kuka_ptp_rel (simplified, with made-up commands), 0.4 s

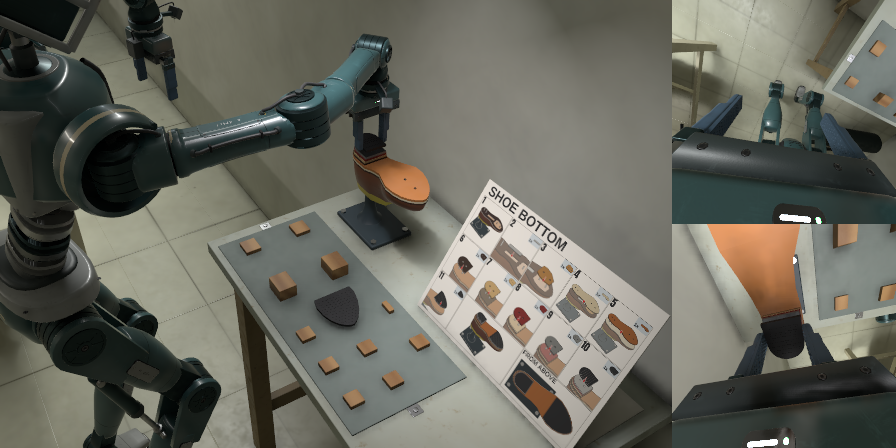R joints 95 27 -99 53 -82 87 -52, 616 -239 220, 1 0 -100, -98 22 -1, 50. L joints 152 29 -134 125 134 -62 63, 328 130 316, 0 0 -100, 0 -100 0, 110. Torso joints 401. Base. Camera -353 -1172 1077, 53 57 -63, 73 -68 0

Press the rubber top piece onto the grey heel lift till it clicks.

R: PTP_REL {A1 -0.48, A2 0.02, A3 -0.07, A4 0.05, A5 -0.17, A6 -0.50, A7 0.03}
R: GRIP(39.3)
